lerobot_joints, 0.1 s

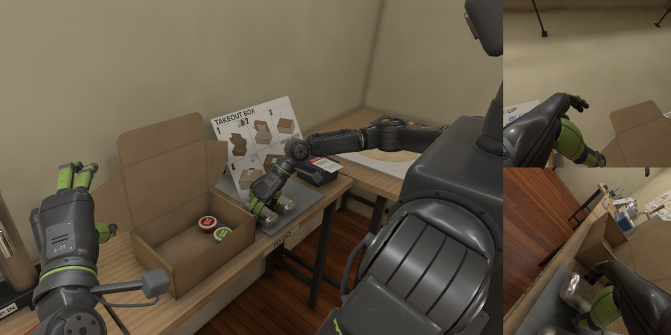R joints 66 39 -81 94 87 -47 -45, 499 -73 836, 22 2 -98, 4 100 3, 61, tips 15 8 125, 24 85 126, 6 84 126, -10 41 66, -21 39 59. L joints 11 27 42 112 98 -60 -31, 465 378 1128, 75 -56 -34, -41 1 -91, 89, tips 15 5 124, 24 -99 125, 6 -99 125, -10 -40 66, -21 -39 60. Torso joints 406. Base. Camera 23 506 1412, 59 -65 -49, -73 -68 2
{"right_j1.pos": 65.8, "right_j2.pos": 39.5, "right_j3.pos": -81.1, "right_j4.pos": 93.5, "right_j5.pos": 87.4, "right_j6.pos": -46.5, "right_j7.pos": -45.2, "right_grip.pos": 64, "right_thumb_x.pos": 15.5, "right_thumb_y.pos": 8.2, "right_thumb_z.pos": 124.5, "right_index_x.pos": 23.8, "right_index_y.pos": 85.1, "right_index_z.pos": 125.5, "right_middle_x.pos": 5.8, "right_middle_y.pos": 84.1, "right_middle_z.pos": 125.7, "right_ring_x.pos": -9.8, "right_ring_y.pos": 40.5, "right_ring_z.pos": 66.0, "right_little_x.pos": -21.4, "right_little_y.pos": 38.7, "right_little_z.pos": 59.2, "left_j1.pos": 11.2, "left_j2.pos": 27.2, "left_j3.pos": 41.5, "left_j4.pos": 111.6, "left_j5.pos": 98.2, "left_j6.pos": -59.5, "left_j7.pos": -30.8, "left_grip.pos": 92, "left_thumb_x.pos": 15.3, "left_thumb_y.pos": 4.9, "left_thumb_z.pos": 124.2, "left_index_x.pos": 23.6, "left_index_y.pos": -98.6, "left_index_z.pos": 125.4, "left_middle_x.pos": 6.0, "left_middle_y.pos": -98.8, "left_middle_z.pos": 125.3, "left_ring_x.pos": -9.6, "left_ring_y.pos": -40.3, "left_ring_z.pos": 66.4, "left_little_x.pos": -21.5, "left_little_y.pos": -39.4, "left_little_z.pos": 60.0, "t1.pos": 406.4, "forward.pos": 0.0, "left.pos": 0.0, "turn_left.pos": 0.0}

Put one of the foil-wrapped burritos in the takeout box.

{"right_j1.pos": 65.9, "right_j2.pos": 39.5, "right_j3.pos": -81.1, "right_j4.pos": 93.6, "right_j5.pos": 87.3, "right_j6.pos": -46.6, "right_j7.pos": -45.1, "right_grip.pos": 56, "right_thumb_x.pos": 15.5, "right_thumb_y.pos": 12.1, "right_thumb_z.pos": 124.5, "right_index_x.pos": 23.8, "right_index_y.pos": 80.1, "right_index_z.pos": 125.5, "right_middle_x.pos": 5.8, "right_middle_y.pos": 79.1, "right_middle_z.pos": 125.7, "right_ring_x.pos": -9.8, "right_ring_y.pos": 40.6, "right_ring_z.pos": 65.8, "right_little_x.pos": -20.4, "right_little_y.pos": 38.7, "right_little_z.pos": 59.1, "left_j1.pos": 11.2, "left_j2.pos": 27.1, "left_j3.pos": 41.5, "left_j4.pos": 111.6, "left_j5.pos": 98.2, "left_j6.pos": -59.5, "left_j7.pos": -30.8, "left_grip.pos": 92, "left_thumb_x.pos": 15.2, "left_thumb_y.pos": 5.0, "left_thumb_z.pos": 124.2, "left_index_x.pos": 23.9, "left_index_y.pos": -98.4, "left_index_z.pos": 125.4, "left_middle_x.pos": 6.0, "left_middle_y.pos": -98.4, "left_middle_z.pos": 125.3, "left_ring_x.pos": -9.6, "left_ring_y.pos": -40.3, "left_ring_z.pos": 66.5, "left_little_x.pos": -21.3, "left_little_y.pos": -39.4, "left_little_z.pos": 60.1, "t1.pos": 406.4, "forward.pos": 0.0, "left.pos": 0.0, "turn_left.pos": 0.0}
